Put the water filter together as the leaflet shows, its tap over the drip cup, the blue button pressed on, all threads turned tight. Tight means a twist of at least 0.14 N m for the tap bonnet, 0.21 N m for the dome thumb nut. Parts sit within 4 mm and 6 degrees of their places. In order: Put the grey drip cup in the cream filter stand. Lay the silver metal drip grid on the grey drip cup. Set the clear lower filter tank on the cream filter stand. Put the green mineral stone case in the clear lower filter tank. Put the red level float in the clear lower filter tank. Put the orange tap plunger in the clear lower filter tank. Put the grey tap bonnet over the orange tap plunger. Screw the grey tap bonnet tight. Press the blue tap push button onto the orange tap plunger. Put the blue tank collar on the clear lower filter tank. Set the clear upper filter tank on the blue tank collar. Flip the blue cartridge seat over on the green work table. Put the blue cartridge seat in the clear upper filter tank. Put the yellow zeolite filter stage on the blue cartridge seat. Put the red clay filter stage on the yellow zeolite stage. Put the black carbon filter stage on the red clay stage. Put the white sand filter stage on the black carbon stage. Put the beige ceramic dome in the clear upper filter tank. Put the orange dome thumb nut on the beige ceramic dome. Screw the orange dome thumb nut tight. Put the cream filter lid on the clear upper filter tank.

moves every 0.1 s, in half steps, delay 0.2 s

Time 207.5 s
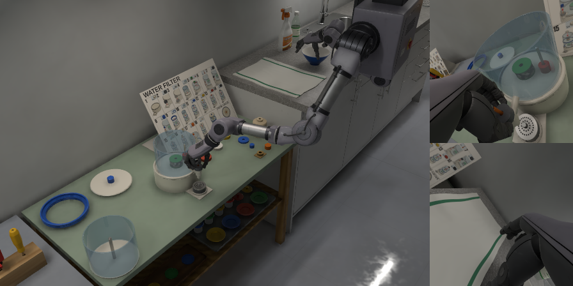C535 R609732788498595532415482549096t515488623i526605624m505606625r484606622l460602603e688734724 L472776608500600500600500499030t515475624i522430625m505430625r488458558l473461552e575722585

L501500498500470500500t500501500i500499500m500499500
L501502498501436498500
L498502499501406498500t500501500i500499500m500499500
L497500501498390499500t500501500i500499500m500498500
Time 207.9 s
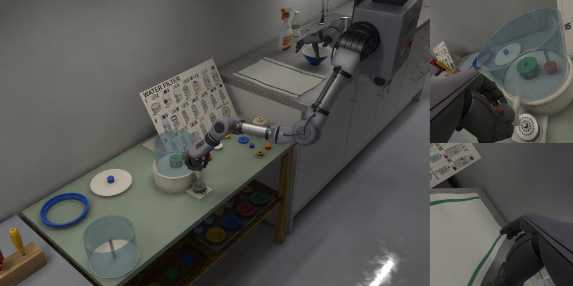C535 R609732788498595532415482549096t515488623i526605624m505606625r484606622l460602603e688734724 L472776608500600500599500513032t515476624i523429626m505429626r488459558l473462552e575723586

L498500504497388501500t500503500i500498500m500497500
L498498504497388501500
L499498502498394499500r500501501l500500502
L497498501498408499500r500501505l500500504
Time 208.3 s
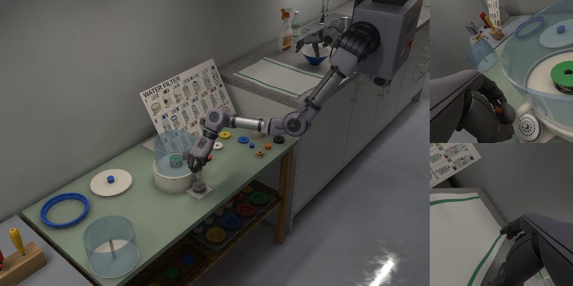C535 R610732788498595532415482549096t515488623i526605624m505606625r484606622l460602603e688734724 L471776607500600501563499578036t515478624i523427626m505427625r488459558l473462552e569724604

L497500501498416499500r500501506l500501505
L499500502498432499500r500500505l500500505
L501498503500460500500r500500504l500500503
Ll500500502
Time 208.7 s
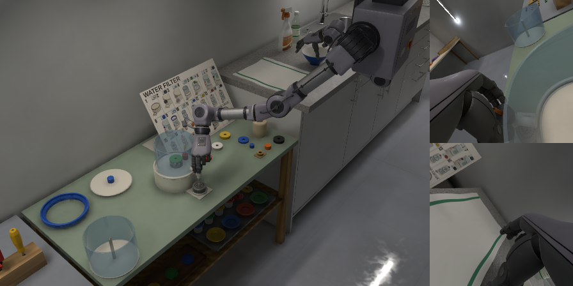C535 R610732788498595532415482549096t515488623i526605624m505606625r484606622l460602603e688734724 L471776607500600500504500600038t515479624i523426626m505426625r489460563l473463557e554712621

L504500497
hold
hold
hold
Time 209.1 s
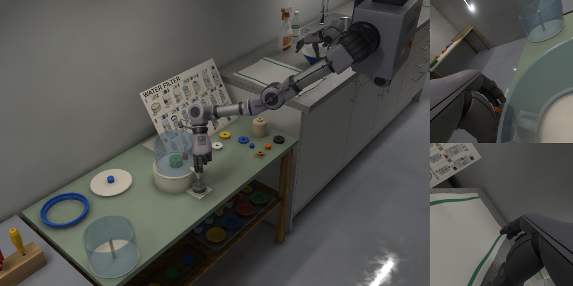C535 R610732788498595532415482549096t515488623i526605624m505606625r484606622l460602603e688734724 L471776608500600500492500600038t515479624i523426626m505426625r489460566l473463559e548705625

L500500500501504498500i500501500m500501500
L500500500500510500500t500497501i500505500m500504500
L500500500500522500500t500496501m500505500
L503502499500536500500t500499500i500501500m500501500
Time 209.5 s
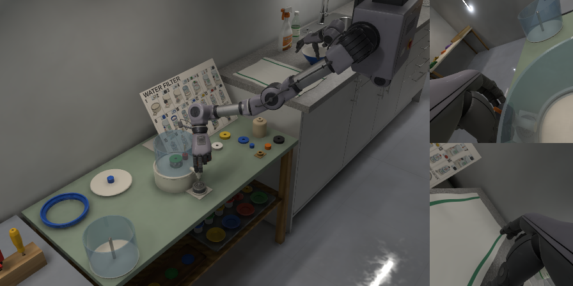C535 R609732788498595532415482549096t515488623i526605624m505606625r484606622l460602603e688734724 L471776608500600501494499600038t515479624i523427626m505427625r489460566l473463559e548705625

L503502499500562500500t501491498i500505499m500505499r500499499l500500499
L502502501500588500500t500497500i500502500m500501500r500499500l500500501
L503502499500602500500t500495499i500504499m500502499l500499500
L503502499500604500500t500490498i499507499m500504499r500500498l500499498
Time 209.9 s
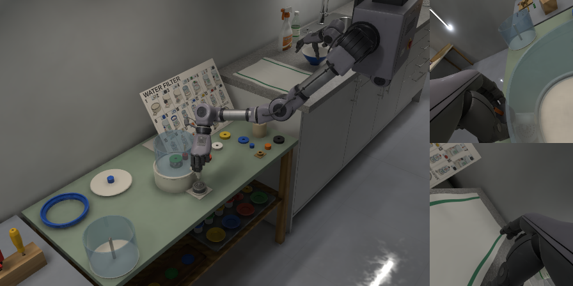C535 R609732788498595532415482549096t515488623i526605624m505606625r484606622l460602603e688734724 L471776608500600500528500596030t515476624i523430625m505431625r489460565l473463559e556715619

L502502501500606500500t500487497i499508498m500506498r500500497l500500497
L502500501502606501500t500490498i499507499m500504499l500500497
L502500501502606501500t500493499i500505499m500503499r500500497l500500498
L502500501502598501500t500495499i500504499m500502499r500500497l500500498
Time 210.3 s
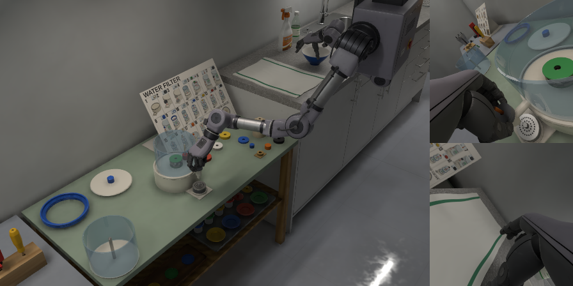C535 R609732788498595531415482549096t515488623i526605624m505606625r484606622l460602603e688734724 L471776608501600499585500552029t515475624i522430626m505431625r489459563l473462557e571724601

L502500501502564501500t500497499i500504499l500500498
L502500501503524499500t500498499i500503499m500501499r500499498l500499498
Lt499499500m500501500r500499499l500499499
Lt499496499i500505499m500503499
